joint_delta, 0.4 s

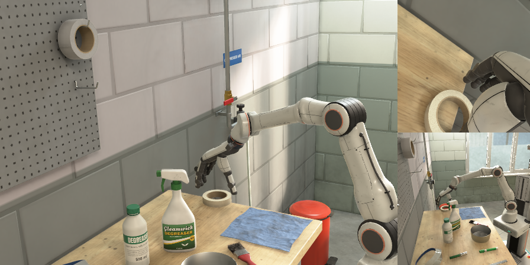R joints 50 19 90 7 43 -40, 540 -475 63, -1 0 -100, 85 -53 -1, 134, tips 21 -11 177, 30 144 178, 6 144 178, -18 145 173, -40 143 148. Torso joints 413. Camera 536 1287 798, 3 -96 -28, -100 -2 -4

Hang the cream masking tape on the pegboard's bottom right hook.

R501511525528460490499t500500500i500500500m500500500r500500500l500500500
